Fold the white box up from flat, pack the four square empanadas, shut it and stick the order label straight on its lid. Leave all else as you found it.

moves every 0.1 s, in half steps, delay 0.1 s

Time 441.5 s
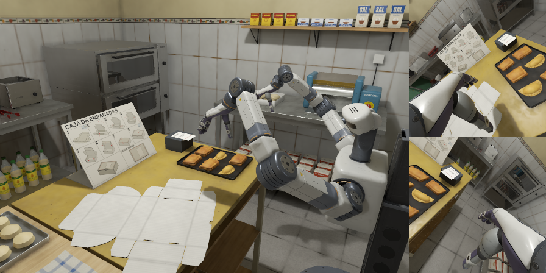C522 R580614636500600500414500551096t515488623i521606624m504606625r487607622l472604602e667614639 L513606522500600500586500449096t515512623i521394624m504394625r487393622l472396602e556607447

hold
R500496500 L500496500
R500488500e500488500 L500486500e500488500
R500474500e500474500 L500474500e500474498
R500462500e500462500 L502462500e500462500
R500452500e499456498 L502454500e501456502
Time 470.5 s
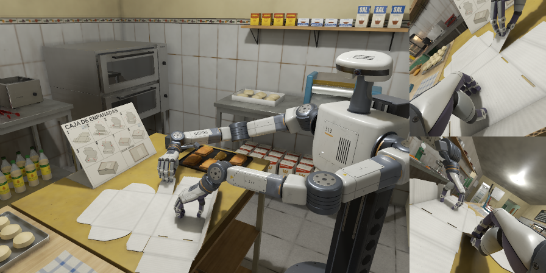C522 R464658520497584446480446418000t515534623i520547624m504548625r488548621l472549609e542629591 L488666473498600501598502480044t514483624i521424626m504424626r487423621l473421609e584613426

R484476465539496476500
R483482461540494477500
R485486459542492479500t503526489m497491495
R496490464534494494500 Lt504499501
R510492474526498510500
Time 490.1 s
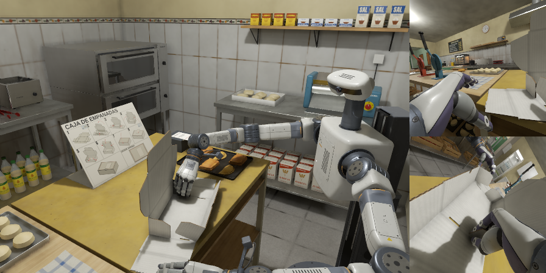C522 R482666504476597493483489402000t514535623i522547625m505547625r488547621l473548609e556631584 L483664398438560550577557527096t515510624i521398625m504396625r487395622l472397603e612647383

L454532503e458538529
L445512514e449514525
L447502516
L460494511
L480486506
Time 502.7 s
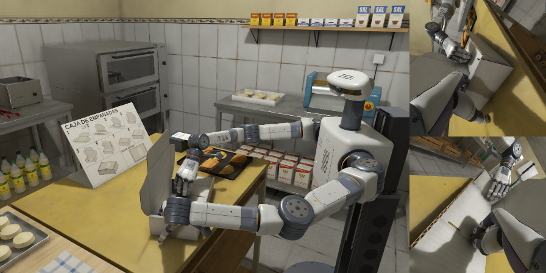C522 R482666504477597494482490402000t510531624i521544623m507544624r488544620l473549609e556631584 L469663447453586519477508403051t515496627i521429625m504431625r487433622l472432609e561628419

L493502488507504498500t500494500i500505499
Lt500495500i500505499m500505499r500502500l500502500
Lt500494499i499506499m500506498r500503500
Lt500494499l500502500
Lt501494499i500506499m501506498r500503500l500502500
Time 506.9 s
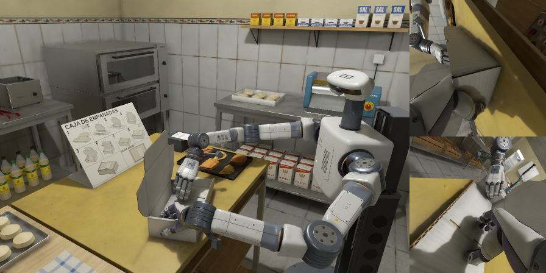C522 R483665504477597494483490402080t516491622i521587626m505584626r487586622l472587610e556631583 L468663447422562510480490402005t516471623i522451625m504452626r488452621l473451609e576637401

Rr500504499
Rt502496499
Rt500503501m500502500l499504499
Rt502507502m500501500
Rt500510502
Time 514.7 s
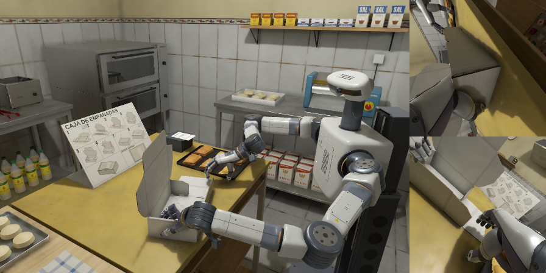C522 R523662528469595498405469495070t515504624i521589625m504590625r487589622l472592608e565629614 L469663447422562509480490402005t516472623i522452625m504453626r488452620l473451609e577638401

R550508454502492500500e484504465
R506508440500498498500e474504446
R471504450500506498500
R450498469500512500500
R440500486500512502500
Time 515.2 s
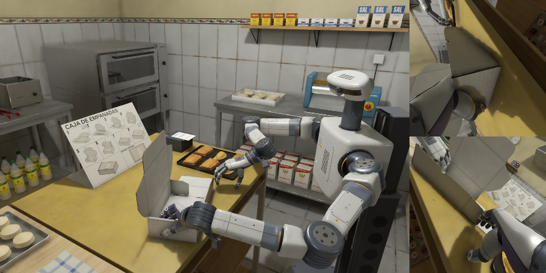C522 R523663518469595499405469496070t515504624i521589625m504589625r487589622l472592608e560630603 L469663447422562509481490402005t516472623i522452625m504453626r488452620l473451609e577637401

R434504491500508500500
R435508487501504496500e493496480
R438508477500502492500e490490473
R444506466499500487500
R451506455500500484500
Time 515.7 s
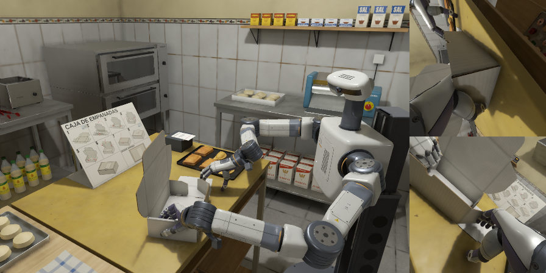C522 R507663513474597500403474500070t515504624i521589625m504589625r487589622l472592608e558628595 L468663447422562509481490402005t517472623i522452625m504453626r488452620l473451609e577637401

R464506446500500484500i500501501
R476506439499500485500
R490504438499498487500
R504504439501498488500
R518504443501500488500
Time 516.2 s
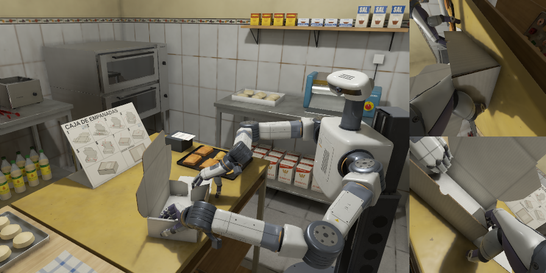C522 R504664498487599500401487500071t515504624i521590626m504589625r487589622l472592608e555628579 L468663447422562509481490402005t517472623i522452625m504453626r488452620l473451609e577637401

R527504447500500490500e498492456
R525504463500500492500
R515502481i500499499
R499504498
R485504511501500502500
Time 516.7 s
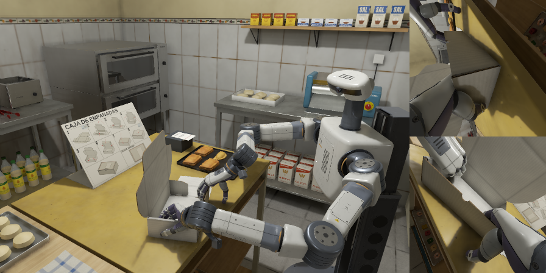C522 R509664491493600500400493500070t515504624i521589625m504589625r487589622l472592608e555627572 L468663447422562509481490402005t517472623i522452625m504453626r488452620l473451609e577637401

R473502528501500506500
R467502544500500510500
R471504553500500510500
R482504557500500510500
R496502559501500513500
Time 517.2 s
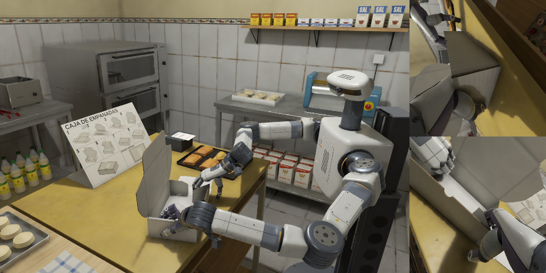C522 R503664504483599500401483500070t515504624i521589625m504589625r487589622l472592608e555628583 L468663447422562509481490402005t517472623i522452625m504453626r488452620l473451609e577637401

R507502555501500513500e510496562
R506502534500500508500e507496539
hold
hold
hold
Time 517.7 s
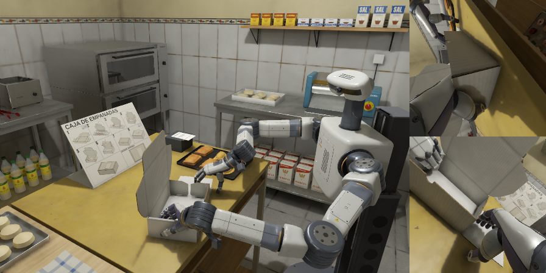C522 R505664510478598500402478500070t515504624i521589625m504589625r487589622l472592608e557628592 L468663447422562509481490402005t517472623i522452625m504453626r488452620l473451609e577637401

hold
hold
R508486535496508509500 Lt500487496i498511495m500506496l500501500
R522472573489518522500 Lt501479493i498515493m500508495r500501500
R528474591480528534500 Lt501478492m501509495
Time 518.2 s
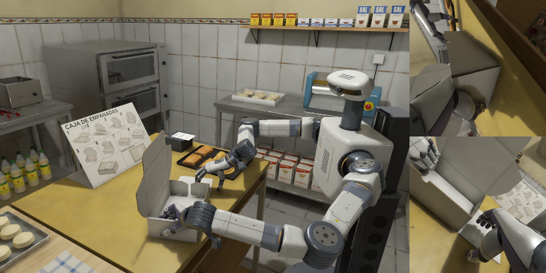C522 R507660517471596498405471507070t515504624i521589625m504589625r487589622l472592608e559629599 L468663447422562509481490402004t516472623i521452625m503453626r488452620l472451609e577637401

R527484587475534543500e531526569 Li498515493
R528492581474538549500e530532556 Lr500502499
R527498576474538547500e528536546
R511516566482526531500e528532539 L496526499508500510500
R494530552492512515500e527524535 L497526497514500510500
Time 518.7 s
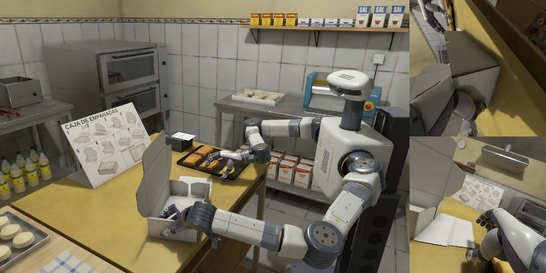C522 R512658540434575493430443543070t515504624i521589625m504589625r487590622l472592608e567637614 L468663447422561510481493402004t517472623i522453625m507453626r487454620l472452609e577638401

R487526530497504505500e518514521 L495526495519500509500
R486512509 L495526495519500509500
R465504500 L497526497512502509500
R445502499
R442502501e495490497 L496528501502502511500
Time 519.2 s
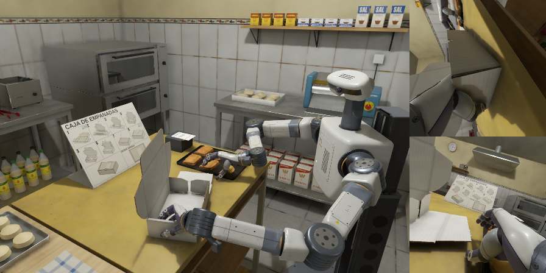C522 R506660543433574493431442544070t515504624i521589625m504589625r487590622l472592608e569638617 L468663447422561515482501402004t517472623i522453624m507453626r487454620l472452609e577639401

R452502501 L498528501497502512500
R471500499 L498528501493502513500
R486498499t500501500 L497528503489502514500
R493488496 L499530506487502513500e508504492
R494474492500502498500t501502500 L499530506487504513500
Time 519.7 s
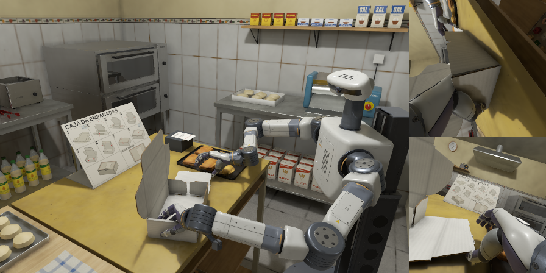C522 R500658543433574493431442544071t514503624i521589625m504589625r487590622l472592608e568637617 L468663447421561508482490402004t517472623i522453624m507454626r488454620l472452609e577637401

R490454483504502493500 L497528505491504512500
R484438473506504485500e474456469 L497528505497502512500
R477436466509508469500t501502501e463442442
R471440458513510456500e458438418
R469450449511514445500e456436399
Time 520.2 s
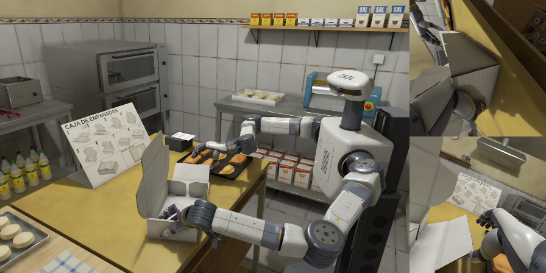C522 R496643535454589503421458545072t514503624i521589625m504589625r487590622l472592608e561625605 L468663446421561507482487403004t518473623i522453624m507455625r488455620l472452609e577636401

R471460448510516443500t502504500e466432391 L499528506e512518493
R482478465507510463500e482452428
R489492487503504486500
hold
hold
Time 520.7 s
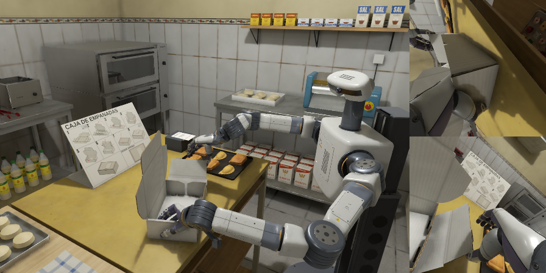C522 R494639530476597509417475549070t515504624i521589625m504589625r487590622l472592608e556615589 L468663446421561506482486403004t518473623i522454624m507455625r488455620l472452609e577636400

R489506495486476497500t502503501
R483510492475452492500
R483512492474444490500
R483508486483448492500
R484502473513460499500
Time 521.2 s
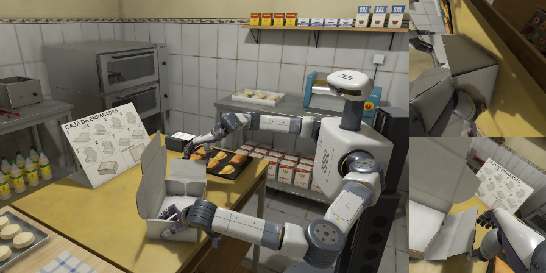C522 R492640527483598486403485519070t516504625i521589625m504589625r487590622l472592608e559621601 L468663446421561506482486403004t518474623i522454624m507455625r488455620l472452609e577636400

R485500468537470509500t501503500e489470467
R488500466539462516500t499499500i500501501e494470480
R487500476529450517500t499498499
R487500485521442517500i501500501
R485502484519442517500
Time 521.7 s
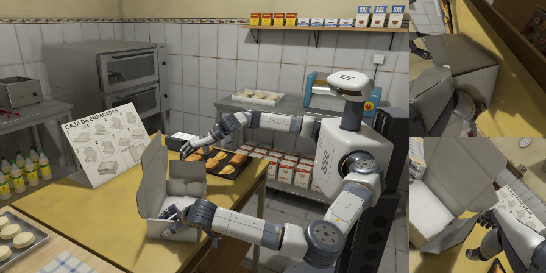C522 R489638521470595504407472474070t516505624i520591626m504589625r487590622l472592608e559617600 L468663447421561506482486403004t518473623i522454624m507455625r488455620l472452609e577636400

R484502482521444515500
R482504481524444518500i501499500
R479502483526446521500e506492516
R479502483528448519500
R480500481531448518500
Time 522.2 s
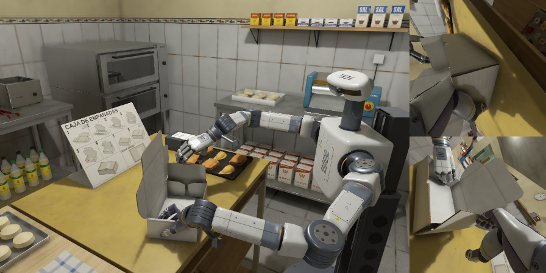C522 R484638516450587507442472424069t516505624i521589626m504589625r487590622l472592608e560616604 L468663447421561507481487403004t518473623i522454624m507455625r488455620l472452609e577636400

R480504479534448514500i501500499
R478504478536450515500
R476504478533450516500i501501499
R474514473529450523500
R472526469521456525500i501504500
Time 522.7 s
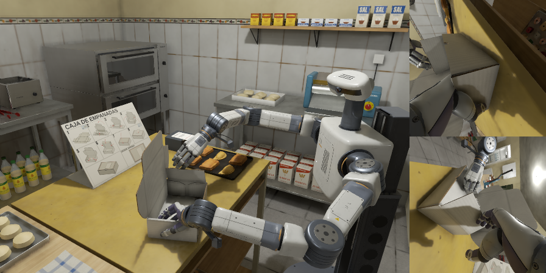C522 R478638510433574503486492401068t516505624i522586625m504589625r487590622l472592608e559614599 L468663447421561507481487403004t518473623i522454624m507455625r488455620l472452609e577636401

R472538473506468518500
R471544477494480509500i500505500
R474546481489486504500
R477546484489488502500i500505500
R484534490
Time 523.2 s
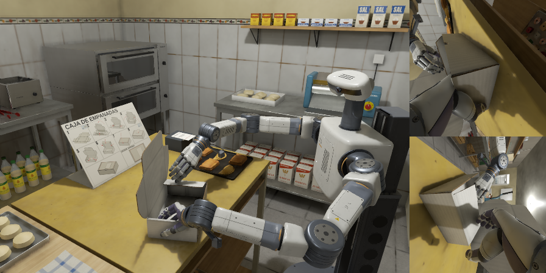C522 R473647505429569488503486401070t516505624i521590625m504589625r487590622l472592608e557625595 L468663447421561507481487403004t518473623i522454624m507455625r488455620l472452609e577636401

hold
Ri500501500
Ri500500501
R496508499500500498500t499506500i500495500m500495500r500495500l500495501
R498516491502502492500
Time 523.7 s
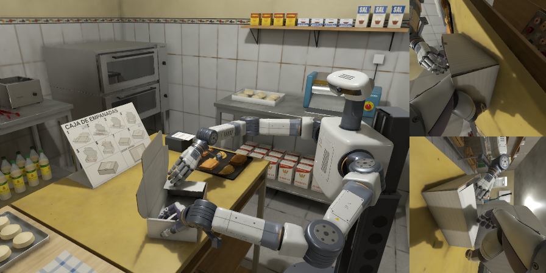C522 R473649504429570487503485401067t515507624i520591625m504587625r487587622l473589609e557626595 L468663447421561507481487403004t518473623i522454624m507455625r488455620l472452609e577636401

R502524484503506486500t500506500i501496500m500495500r500495500l500495500e494486482
R504528482506510483500t500505500i501494500m500495500r500495500l500496500e496484481
R503528486509510481500t500504500i501494500m500495500r500495500l500496500e495486476
R500532490513512480500t500504500m500495500r500495500l500495500
R499534496515512481500t500504500i501494500m500495500r500495500l500495500
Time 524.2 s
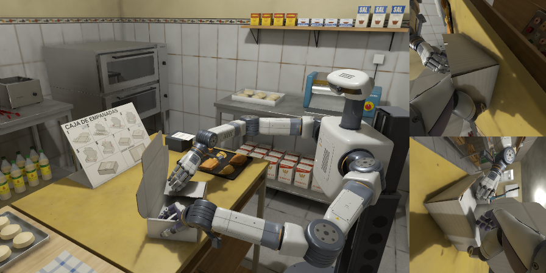C522 R475655502439579497493491401053t515514624i520583625m504580625r487580622l473582609e556623589 L468663447421561507481487403004t518473623i522454624m507455625r488455620l472452609e577636401

R497530497514510483500t500504500i501499500m500495500r500495500l500496500
R498530500512508484500t500504500m500495500r500495500l500495500
R498528500509506488500t500504500m500495500r500495500l500495500
R498524501506504491500m500499500r500495500l500496500
R497522505503504495500t500503500r500495500l500495500
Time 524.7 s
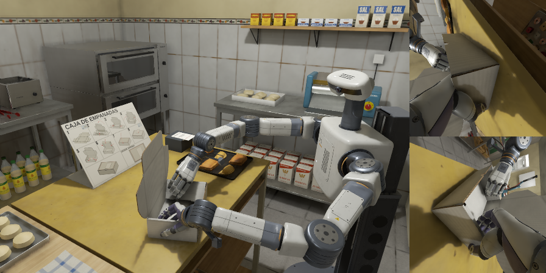C522 R475661502449586508486501401044t515519624i521582625m504575625r487573622l473575609e555622583 L468663447421561507481487403004t518473623i522454624m507455625r488455620l472452609e577636401

R497520505501502496500t500503500m500501500r500495500l500495500
R498514508499498498500t500503500r500495500l500495500
R498508510496496499500t500504500r500495500l500495500
R498504510492496500500r501500500l500495500
R495502511490496500500t500503500r500500499l500495500
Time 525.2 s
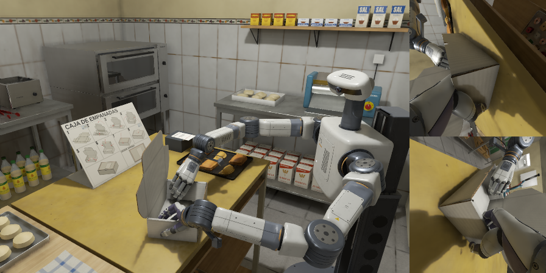C522 R476664504450587505487499401041t515524624i521582625m504576626r487569622l473567609e555624585 L468663447421561507481487403004t518473623i522454624m507455625r488455620l472452609e577636401

R495500513491494502500t500503500r500500499l500495500
R495500513491494502500t500503500l500495500
R497500512492496500500t500503500r500499500l500495500
R497500512492498500500t500503500m500499499r500499500l500499500
R495500513492498500500t500503500
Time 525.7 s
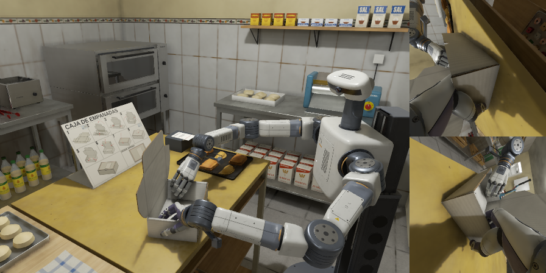C522 R477663506449586495493490401037t515528624i521583625m504577625r487572622l473564610e556627590 L468663447421561508481487403004t517473623i522453624m507454625r488455620l472452609e577636401

R495500513494498501500t500503500
Rt500508498i499494500m500496499r500502499l500512499
R494500507498500500500t502518494i499488499m500493499
Rt503525490i499484498m500491498
R493502502r501497500
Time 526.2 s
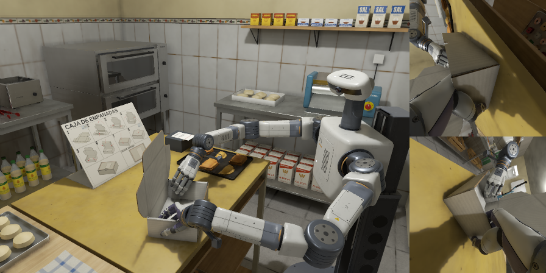C522 R477663508450586493494488401021t516541621i521578625m504575625r487574621l473576609e557629592 L468663447421561508481487403004t517473623i522453625m507454625r488455620l472452609e577636401

Ri500485498m501491498l500498500
Rt501515494m501491498
R496502499501502502500m500490498r500497499
R497504495508506508500t501516493r500497499l500498500
R500506492513510513500t501517492i499485497
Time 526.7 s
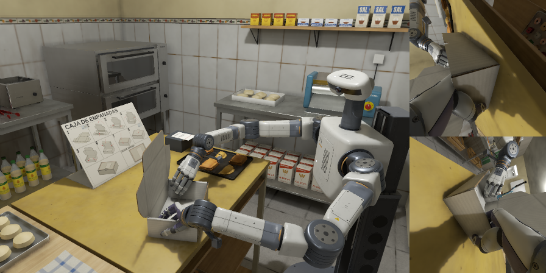C522 R477663508447585495493490401019t516541621i521576625m504573625r488571621l473574609e557628593 L468663447421561508481487403004t518473623i522453625m507454625r488455620l472452609e577636401

R500508490516512518500t502518492r500498500
R500510490516512518500e499474498
R499508494t502520491i500487498m501492498l500498500e500482500
R498506500500500500500t503522490r500498500e501498504
R497506505493494494500e505506514
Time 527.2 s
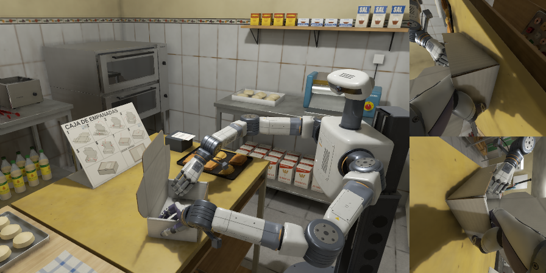C522 R477663507438578506487497401019t515539622i521574625m504572625r488569621l473571609e557624593 L468663447421561508481487403004t517473623i522453625m507454625r488455620l472452609e577636401

R496504509492494492500
R497504512492494490500r500497499l500499500
R495502511492494492500
R495502511493496494500
Rt502519491i500484497m500490497l500499500
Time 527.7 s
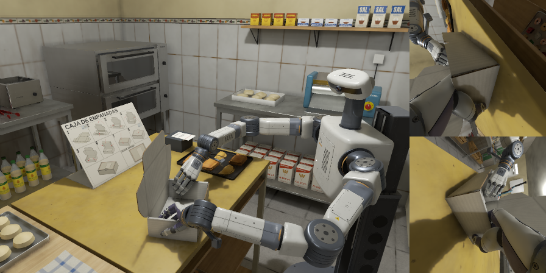C522 R478663508443582495493489401018t516542622i521576625m504573626r488570621l473570609e558626596 L468663448421561508480487403004t517472623i522453625m507454625r488455620l472452609e577636401

hold
hold
R494502507502504499500t501509497i500492499m500494499r500498500
R496502507505504497500t500501500i499500500m501500500r500500501
R496500509505504497500t500498500i500502500m500502500r500502500l500503500
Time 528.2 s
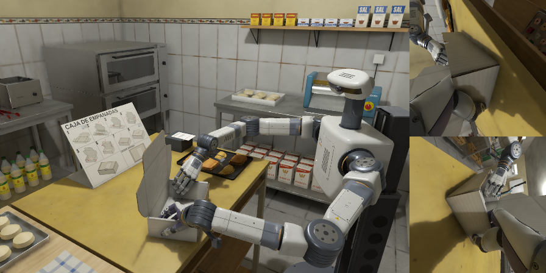C522 R478663508444583497491491401020t516542622i521578626m504575626r488571622l473570609e558626595 L468663448421561508480487403004t517472623i522453625m507454625r488455620l472452609e577636401

R496500509503506495500t500496500i500503500m500504500r500504500l500505500
R495500511503506495500t499482502i500506500m500506499r500505499l500509500
R497500512505504495500t499480502i500505499m500505498r500507499
R497500512505504495500t499482502
R496498509505504495500t499490501r500503500l499502500
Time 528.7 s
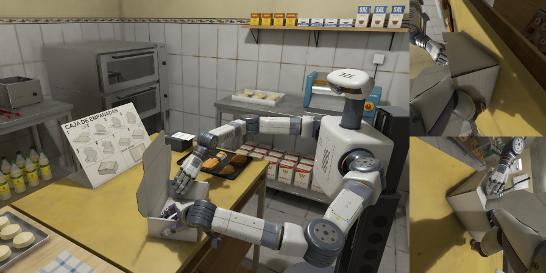C522 R478662511447585502487495401049t515523624i521588625m504585625r488582621l473579609e557623595 L468663448421561508480487403004t517472623i522453625m507454625r488455620l472452609e577636401

R496498509505504495500t500495500m500497499
R498496510505504497500t500497500i500496500r500499500
Ri500494501m500494500r500497500
Ri499493501m500492500
Ri499491501m500491500r499495500
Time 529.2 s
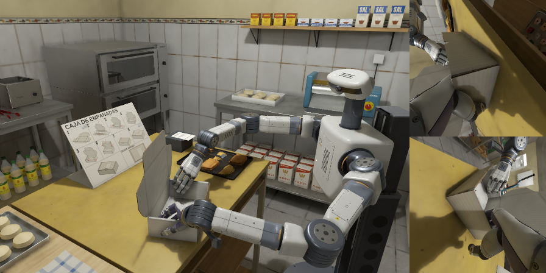C522 R479661511449586506486498401056t515517624i521589625m504586626r487582622l472580609e557622595 L469663448421561508480487403004t517472623i522453625m507454626r488454620l472452609e577636401

Ri499490500m500490499
Ri499490500m500489499r500495500
Ri499490500m500489499r500495500
Ri500489500m500489498r500495500
R493502511500502498500i500489500m500489498
Rm500489498r500496500
R491502510i499489500m500489498 L495528495
Rm500489498
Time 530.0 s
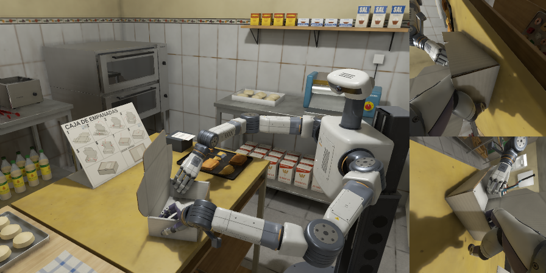C522 R479661511449586506486498401053t515517624i521586625m504583625r487580622l472580609e557622594 L469663448421561508480487403004t517472623i522452625m507453626r488454620l472452609e577636401

Rm500489498
Rm500489498r501497499
Ri500490499r501498499
hold
Ri500490499
hold
Rr500499500
hold
Rm500489497
Rr499499500
hold
hold
Ri499490500
Rr500500501
hold
hold
Rm500489498
Ri499489499r501500499
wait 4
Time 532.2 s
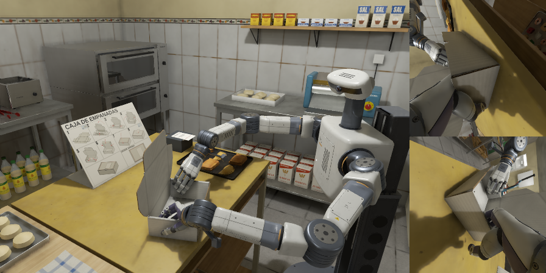C522 R479661511449586506486498401051t515517624i521585625m505582625r488579621l472580609e557622594 L469663448421561509480487403004t517471623i522452625m507453626r488454620l472452609e577636401

hold
hold
hold
hold
hold
hold
hold
hold
hold
hold
hold
hold
hold
hold
hold
hold
hold
hold
Ri500490499
Rm501489497
hold
Ri500490500
hold
hold
Ri499490500m499489498
hold
hold
hold
hold
Ri499490499
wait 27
Rm501488498
hold
hold
hold
hold
hold
R492504500501504494500t500502500i499493500m499492498r500497500l500496500
R491504486503506488500t500504500i500498500m499497499r500495500l500495500
R491504477504506484500i500501500m499500500l500495500
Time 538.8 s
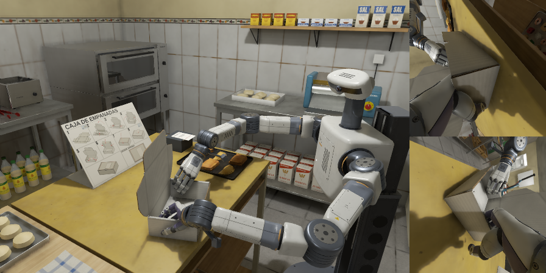C522 R479661510452588507484500401047t515519624i521582625m504579625r488577621l472577609e556621591 L469663448421561508480487403004t517472623i522452625m507453626r488454620l472452609e577636401

R494506472504504484500t500503500r499495500l500495500
R498510473503502480500t500503500m500502501r500495500
R499512477502502476500t500503500l500498500
R501514486499502471500t500499500i500499500m500499500r500504500l500507500
R502516490498502467500t500505499i500495500m500497499l500507500
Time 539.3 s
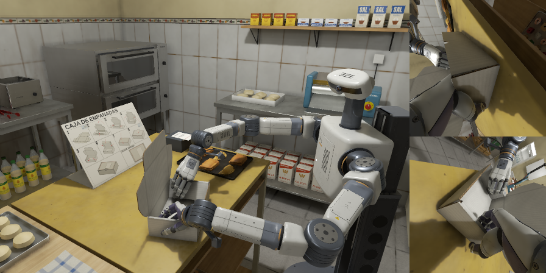C522 R480663505471595510482504402045t515523624i521585625m504581626r488572621l472573609e555621579 L469663448421561508480487403004t517472623i522452625m507453626r488454620l472452609e577636401

R502516499499502471500t500505499r500504500l500505500
R504512501499500477500i500496500r500499500
R502508509501500486500t500504499i500497500m501497500r500499500l500499500
R500504516t500503500i500497500l500498500
R499502520r500499500
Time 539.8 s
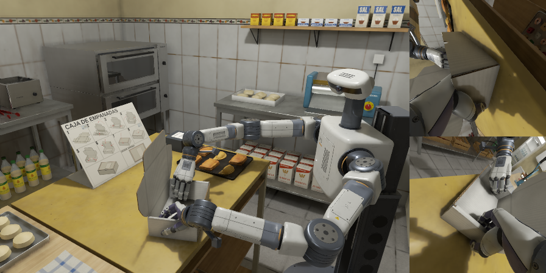C522 R482665506488599509482507402036t515528623i521580625m504578625r487576621l473578609e554621573 L469663448421561508480487403004t517472623i522452625m507453626r488454620l472452609e577636401

R499500520498500500500i500498500m500497500l500498500
R497500520t500502500i500496500r500499500
R497500522t500502499m500494499e502496525
R498500526500502500500t500503499i500493499r500498499e501496529
R496500526t500504499i500492499m500492499r500498499e502494527
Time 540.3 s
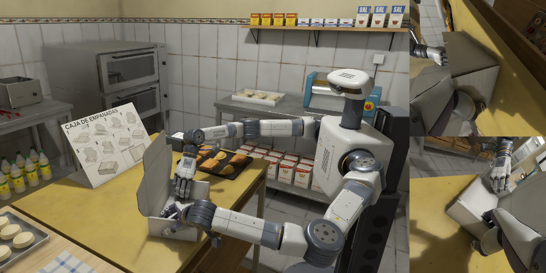C522 R483664509488599508483506402036t516531623i521583626m504582626r487580622l473576609e555622579 L469663448421561508480487403004t517471623i522452625m507453626r488454620l472452609e577636401

R495502521500502500500t500504499i500491499l500499500e503498521
Rt500504499m500491498r500498500l500499500
R493502513t500504499i500490499m500491498
Rt501504499m500491498
Rt501504499i500489499m500491498
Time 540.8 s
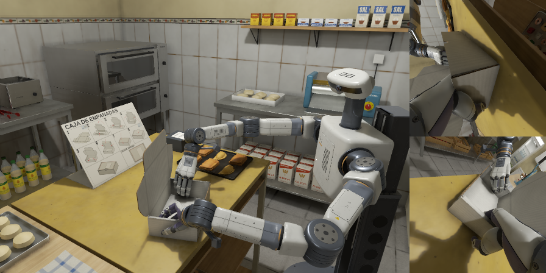C522 R484664511488599507483505402031t516536622i521582625m504581626r487581622l473577609e555621581 L469663448421560509480487403004t517471623i522452625m507453626r488454620l472452609e577636401

Rt501504499m500490498r501497500
Rt500503499i499489499
Rt500503499i499488499
Rt500505498i499487498m500489498r500497499l500498500
Rt500506498i500486498m500489498
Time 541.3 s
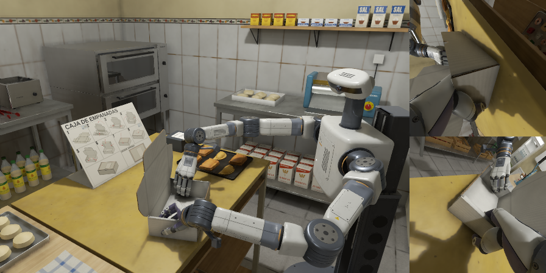C522 R484664511488599507483505402023t516541620i521580625m504580626r488579622l473577609e555621581 L469663448421560509480487403004t517471623i522452625m507453626r488454620l472452609e577636401

Rt501506498i500486498m500489498r500497499
Rt501505498i500487498m500490498r500497500l500498500
Rt501505498i500487498m500489498
R492502506501502506500t499496502i500491499m500492499
R491502502503502515500t499493503i500493499
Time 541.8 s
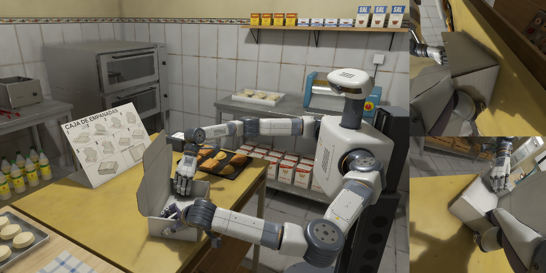C522 R484664511487599507483505402011t517549617i521575625m504575626r488576621l473575609e555621582 L469663448421560509480487403004t517471623i522452625m507453626r488454620l472452609e577636401

R490502500503500521500t499494503i499493499r500498500l500499500
R491500496502500525500t500499501i499491499m500492498
R490502491502502525500t500502500l500499500
R490502489502502525500t500503499m500493498r500498500l500499500
R490502489502500525500t500503499i500494499m500494498l500499500
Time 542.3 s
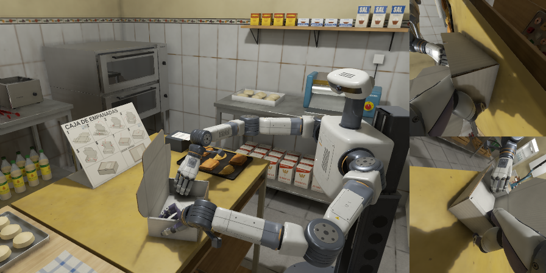C522 R482664509466594510481503402009t516545620i521569625m504569625r488574621l473574609e556622587 L468663448421561508481487403004t518472623i522452625m507453626r488454620l472452609e577635401

R490502489502500525500t500503499i500495499m500495499l500499500
R490504489502500527500r500498500l500499500
R492508490503500532500t500504499e502490519
R494514490506498534500t500505498e504494519 Le514524495
R494514490507498532500t501506498r500499500l500499500
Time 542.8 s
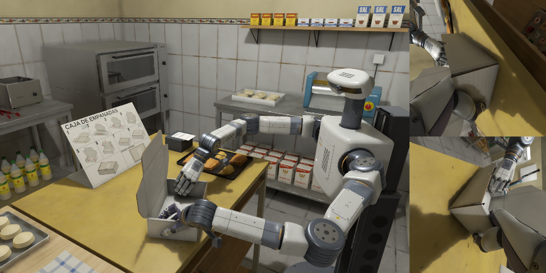C522 R480665508445582512481501402007t516544621i521565624m504566624r488571621l473573609e557621592 L468663447421561506482486403004t518472623i522453625m507454625r488455620l472452609e577636401

R494516490504498534500t501507498m500498500r500499500
R495520488504498534500t500508497
R495526488509498531500i500497500m500497500r500499500
R496530493514498528500t498509496m500497499r500499500l500499500
R495534497520498521500t497510496r500499500
